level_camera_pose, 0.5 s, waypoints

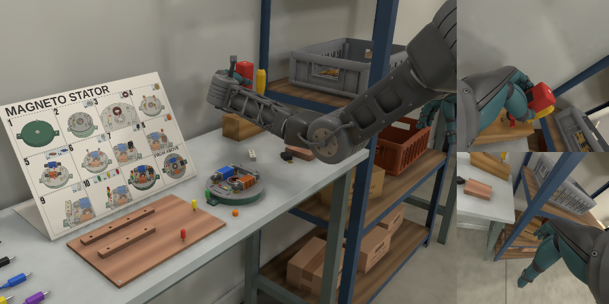R 543 421 1070, 0 100 0, -27 0 96, 96, tips 15 -12 123, 21 106 124, 4 106 125, -13 107 122. L 47 339 1308, 69 14 71, 72 -5 -69, 34, tips 1 -23 122, 22 -71 126, 4 -73 126, -12 -75 122. Base. Camera 529, 0 41 91, 100 -1 0
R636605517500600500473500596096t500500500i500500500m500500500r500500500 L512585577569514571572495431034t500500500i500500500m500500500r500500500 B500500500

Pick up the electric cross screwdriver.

R636605518 L511584577569513571572496431019t516457483i498528490m500517495r500506499
